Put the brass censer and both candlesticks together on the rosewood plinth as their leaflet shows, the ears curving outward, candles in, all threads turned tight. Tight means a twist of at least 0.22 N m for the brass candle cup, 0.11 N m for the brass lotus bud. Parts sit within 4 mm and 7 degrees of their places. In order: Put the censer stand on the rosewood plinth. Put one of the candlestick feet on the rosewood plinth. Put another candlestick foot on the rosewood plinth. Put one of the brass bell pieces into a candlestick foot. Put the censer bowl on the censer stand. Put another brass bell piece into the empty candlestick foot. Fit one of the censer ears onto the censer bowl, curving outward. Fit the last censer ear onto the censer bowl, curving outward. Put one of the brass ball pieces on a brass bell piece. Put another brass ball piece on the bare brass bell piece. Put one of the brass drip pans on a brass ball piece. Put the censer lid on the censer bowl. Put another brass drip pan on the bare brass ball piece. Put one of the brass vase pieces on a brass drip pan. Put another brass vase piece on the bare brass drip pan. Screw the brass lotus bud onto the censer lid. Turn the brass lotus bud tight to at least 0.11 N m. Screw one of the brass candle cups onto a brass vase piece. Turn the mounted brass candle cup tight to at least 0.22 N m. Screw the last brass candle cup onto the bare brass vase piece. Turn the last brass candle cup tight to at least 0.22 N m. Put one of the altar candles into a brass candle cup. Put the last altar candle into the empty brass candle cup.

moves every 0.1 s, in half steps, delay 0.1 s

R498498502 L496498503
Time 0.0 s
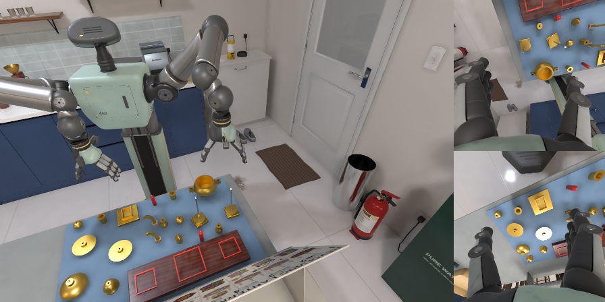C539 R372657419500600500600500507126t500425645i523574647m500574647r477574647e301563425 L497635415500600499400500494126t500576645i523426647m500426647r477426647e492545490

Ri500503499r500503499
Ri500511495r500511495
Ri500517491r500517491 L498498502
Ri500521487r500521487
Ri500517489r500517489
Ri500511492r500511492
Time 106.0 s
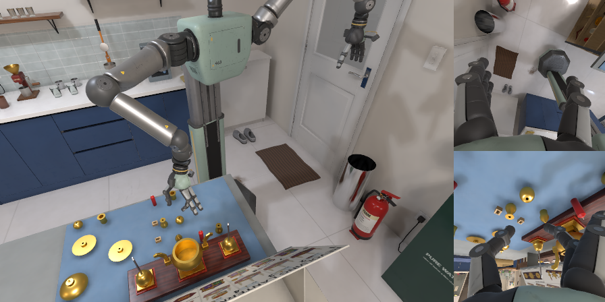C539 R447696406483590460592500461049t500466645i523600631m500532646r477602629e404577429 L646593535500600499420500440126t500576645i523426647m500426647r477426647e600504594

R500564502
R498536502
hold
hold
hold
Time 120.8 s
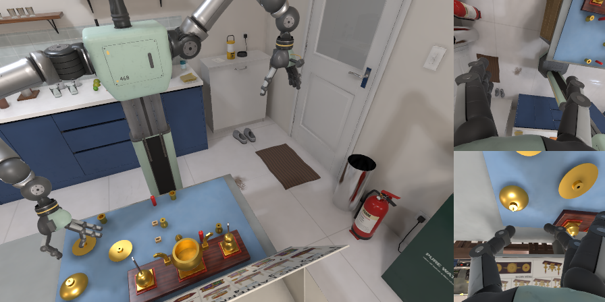C539 R365682356526589463581501559049t500466645i523603629m500533646r477598633e293572413 L553593468500600500410500456126t500576645i523426647m500426647r477426647e519504536

R473516536500454500500
R468518541500444500500
R467520546500440500500
R469522545500438500500
R469522545502436500500
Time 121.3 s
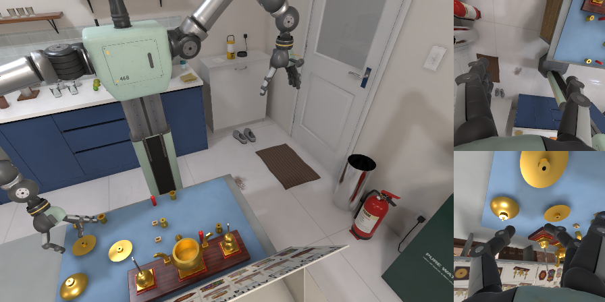C539 R357688368540589480541501591049t500466645i523603629m500533646r477598633e286572420 L553593468500600499410500456126t500576645i523426647m500426647r477426647e519504536

R471520545502438500500
R469522545500438500500
R467522548500436500500e505510497
R469520547500436500500
R471522547500436500500
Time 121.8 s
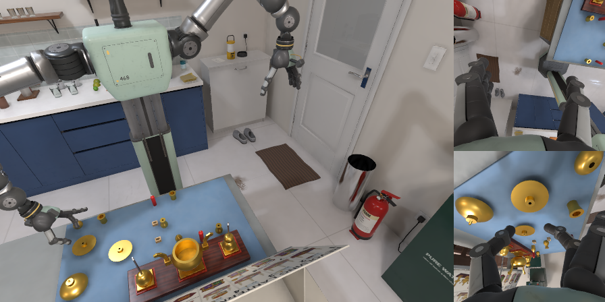C539 R350694379545589504490501599049t500466645i523603629m500533646r477598633e286573420 L553593468500600500410500456126t500576645i523426647m500426647r477426647e519504536

R473522545500436500500
R471520545500438502500
R471520547500438502500
R471520547500438500500e522520479
R471520547500438500500e521520483
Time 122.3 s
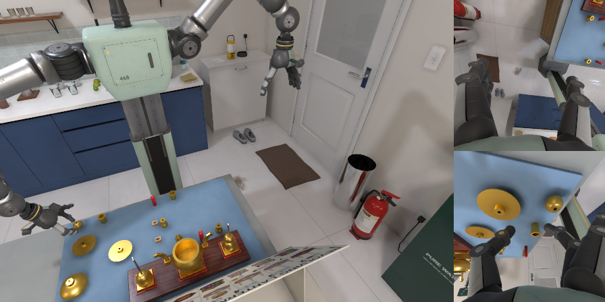C539 R342700391535590528436501577049t500466645i523603629m500533646r477598633e291575415 L553593468500600500410500456126t500576645i523426647m500426647r477426647e519504536

R473520547500440502500
R479516537500450502500
R483512528500462500500
R489504517500478500500
hold
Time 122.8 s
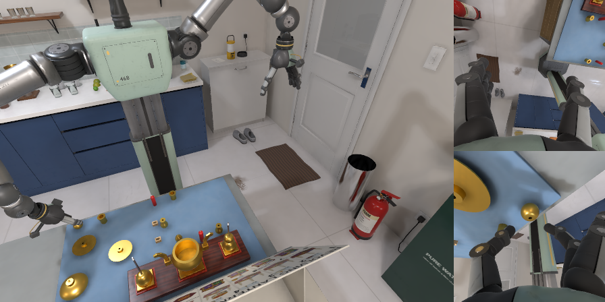C539 R335705401519590540409501541049t500466645i523603629m500533646r477598633e296579411 L553593468500600500410500456126t500576645i523426647m500426647r477426647e519504536

hold
hold
R500524502
R500546500498500500500
R498546500
R498532500
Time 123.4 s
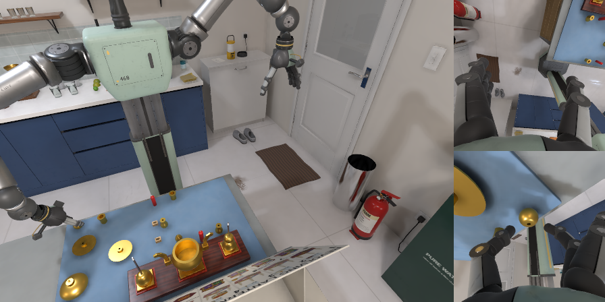C539 R335710401518590540408500539049t500466645i523603629m500533646r477598633e299582409 L553593468500600499410500456126t500576645i523426647m500426647r477426647e519504536

R500518502
hold
hold
R498498502
Rt500501500m500499500
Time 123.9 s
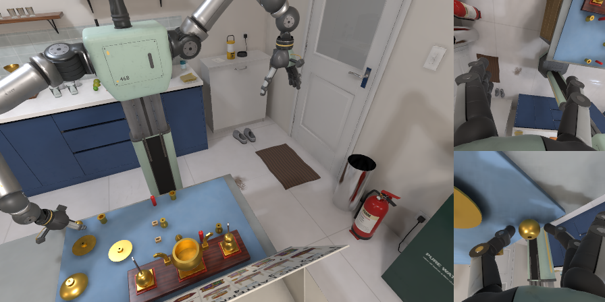C539 R335714401518590540408501540049t500466645i523603629m500533646r477598633e301585408 L553593468500600500410500456126t500576645i523426647m500426647r477426647e519504536

Rt500504500m500496500
R498498502500502500500
R498496502t500504500m500496500
Rt500504500m500496500
Rt500504500m500496500
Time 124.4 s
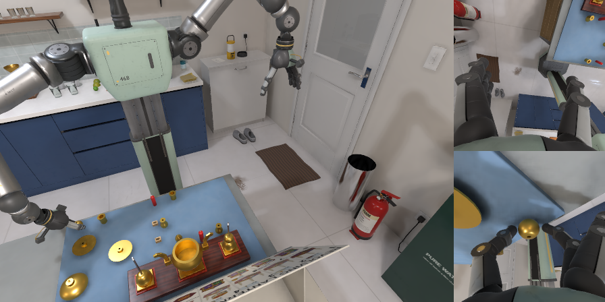C539 R335714401518590540408501540040t500471645i523603629m500528646r477598633e301584408 L553593468500600500410500456126t500576645i523426647m500426647r477426647e519504536

Rt500504500m500496500
Rt500504500m500496500
R498498500502502500500t500499500m500496500
Rt500504499i500499501m500492498r500504497
Rt500511497i500496503m500484495r500501499
Rt500517495i500493506m500477492r500497502
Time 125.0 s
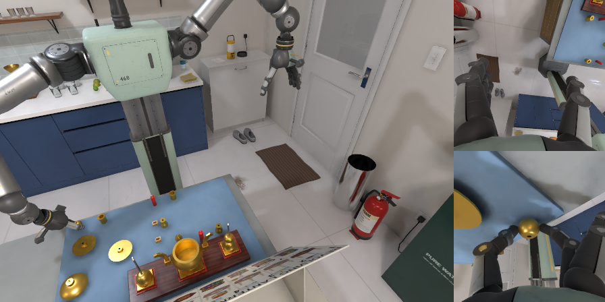C539 R334714401519590540409500541034t500473645i523601631m500524646r477600632e301584408 L553593468500600500410500456126t500576645i523426647m500426647r477426647e519504536

Ri500494505r500493505
R500496502t500517495i500494505m500477492r500494505
R502490502i500494505r500493505
R504474501498502500500i500494505r500493504
R509462496498506500500t500511497m500483495r500494504
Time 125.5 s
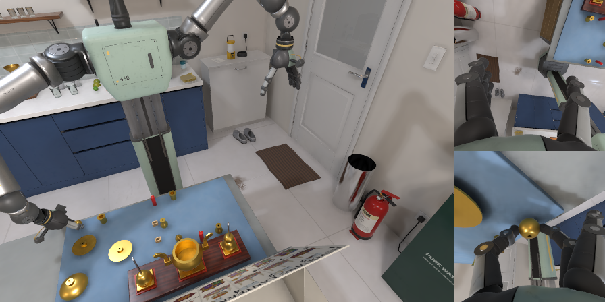C539 R335712401519590540409500542032t500474645i523592638m500524646r477590639e300583409 L553593468500600500410500456126t500576645i523426647m500426647r477426647e519504536

R529456482500516500500t500506498i500496502m500489497r500493504
R552456467500526500500t500508498m500487496r500493504
R568454455500532500500t500510497m500484495r500496502
R574454454500536500500t500512497i500503498m500482494r500497501
R576452453500538498500t500514496m500479493r500497501
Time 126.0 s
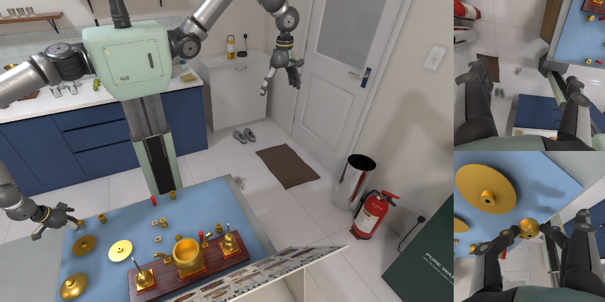C539 R349700392528590534422500562033t500474645i523584643m500524646r477582643e298579409 L553593468500600500410500456126t500576645i523426647m500426647r477426647e519504536

R572454454500536500500t500515495m500477491r500497501
R572454454500536500500t500516495m500476491r500497501
R574452454500536498500
R574450454500538498500
R576452453500538500500
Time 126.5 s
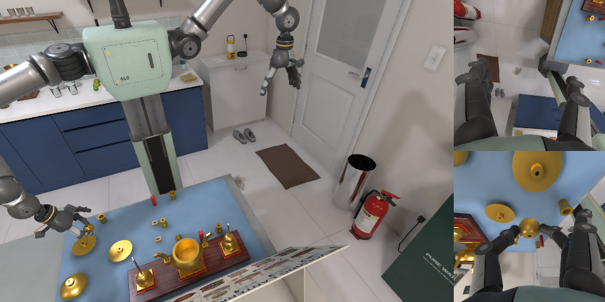C539 R370687378538590523448501585032t500475645i523585642m500524646r477578645e300578407 L553593468500600500410500456126t500576645i523426647m500426647r477426647e519504536

R574454454500538500500
R574452454500536500500
R576450453500536500500
R575452456500536500500
R572452454498538498500
